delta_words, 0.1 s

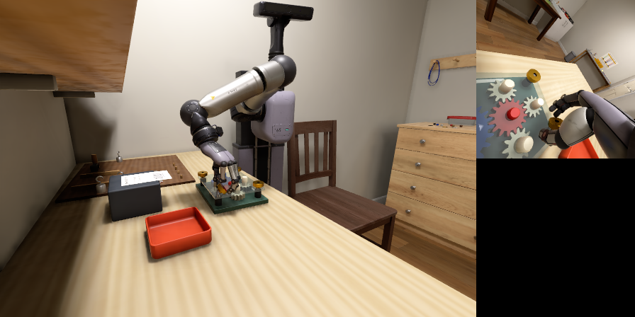R -34 205 517, -1 100 -1, 74 0 -68, 32, tips 12 17 104, 20 62 105, 6 62 106, -8 34 55. Base. Camera 1043, 0 25 97, 100 0 0

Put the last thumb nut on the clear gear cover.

R left 31 near 18 tipaway 1 ccw 10 close 1t500501500i500500500m500500500r500500500
